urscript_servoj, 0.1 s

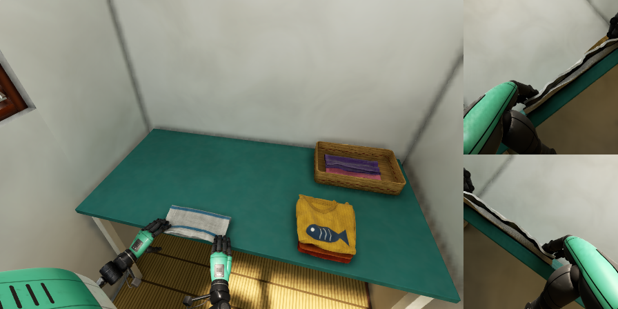R joints 14 40 -22 129 -19 -28 53, 569 -122 780, 73 24 -64, 61 20 77, 96, tips 15 -12 123, 21 106 124, 4 106 126, -13 107 122, -29 105 102. L joints 9 29 -15 129 -6 -24 30, 569 123 780, 74 -24 -63, -60 20 -78, 96, tips 15 12 123, 21 -98 126, 4 -106 125, -13 -107 122, -28 -104 102. Torso joints 106. Base. Camera 146 -350 1651, 74 26 -62, 31 -95 -4
servoj([0.2456, 0.6990, -0.3841, 2.2572, -0.3331, -0.4842, 0.9195]) # right
rq_move(0) # right
set_thumb([0.015, -0.012, 0.123]) # right
set_index([0.021, 0.106, 0.124]) # right
set_middle([0.004, 0.106, 0.126]) # right
set_ring([-0.013, 0.107, 0.122]) # right
set_little([-0.029, 0.105, 0.102]) # right
servoj([0.1585, 0.5109, -0.2636, 2.2500, -0.1018, -0.4130, 0.5291]) # left
rq_move(0) # left
set_thumb([0.015, 0.012, 0.123]) # left
set_index([0.021, -0.098, 0.126]) # left
set_middle([0.004, -0.106, 0.125]) # left
set_ring([-0.013, -0.107, 0.122]) # left
set_little([-0.028, -0.104, 0.102]) # left
set_torso([0.106])
set_base([0.000, 0.000, 0.0000])

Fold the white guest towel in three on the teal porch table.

servoj([0.1949, 0.6454, -0.3535, 2.2443, -0.4117, -0.4146, 0.9285]) # right
rq_move(1) # right
set_thumb([0.015, -0.013, 0.124]) # right
set_index([0.021, 0.111, 0.121]) # right
set_middle([0.004, 0.105, 0.125]) # right
servoj([0.1216, 0.4767, -0.2491, 2.2391, -0.1381, -0.3447, 0.5263]) # left
rq_move(2) # left
set_index([0.020, -0.091, 0.127]) # left
set_little([-0.028, -0.104, 0.103]) # left
